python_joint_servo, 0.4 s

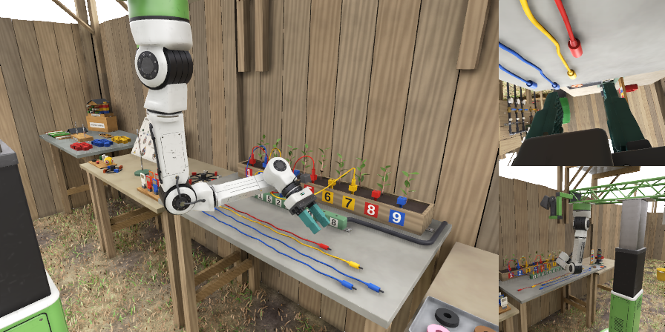R joints -108 7 126 98 -55 -78 -105, 650 -283 75, 0 -78 -62, 100 1 0, 44. Torso joints 572. Base. Camera -93 -712 538, 68 67 -30, 70 -72 -2
arm.servo_j([-1.880, 0.127, 2.196, 1.711, -0.963, -1.354, -1.833])
arm.gripper.move(0.044)
torso.move(0.572)
base.move(0.000, 0.000, 0.000)

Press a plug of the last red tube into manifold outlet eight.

arm.servo_j([-1.875, 0.126, 2.196, 1.697, -0.963, -1.345, -1.827])
